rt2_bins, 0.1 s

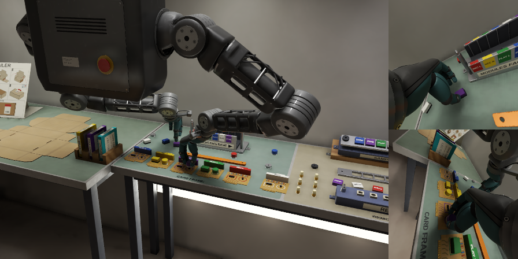R 277 -140 37, 0 0 -100, 49 87 0, 16, tips 15 30 124, 24 61 125, 6 61 125, -10 43 56. L 462 -12 48, 9 3 -100, -96 -27 -10, 33, tips 15 -23 125, 24 -71 125, 6 -71 125, -10 -40 66. Base. Camera -816 -567 650, 87 32 -38, 35 -94 0

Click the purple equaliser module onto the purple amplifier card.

0 129 128 127 128 128 128 250 128 128 128 128 128 128 128 128 128 128 128 128 128 128 124 128 128 128 174 128 126 128 128 130 128 128 130 128 128 128 128 128 128 128
